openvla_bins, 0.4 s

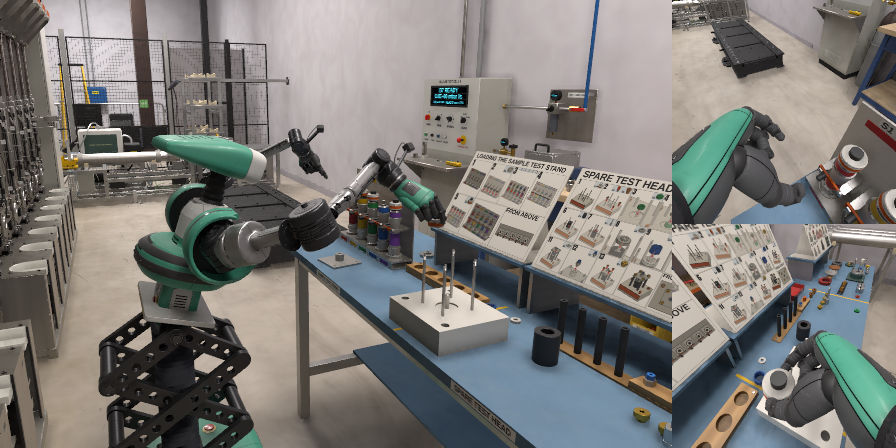R 271 -15 1411, 48 71 52, 56 20 -80, 25, tips 16 19 124, 15 71 125, 6 46 63, -10 43 56, -22 42 51. L -51 -200 2090, 56 76 32, 23 23 -94, 42, tips 15 -8 124, 15 -86 126, 6 -43 74, -10 -40 66, -22 -39 60. Base. Camera 1407, 0 -97 -25

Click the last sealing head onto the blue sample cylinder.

128 128 128 128 128 128 26 127 128 128 128 128 128 128 128 128 128 128 128 128 128 128 128 128 128 128 128 128 110 128 128 128 128 128 128 128 128 128 128 128 128 128 128 128 129 214 127
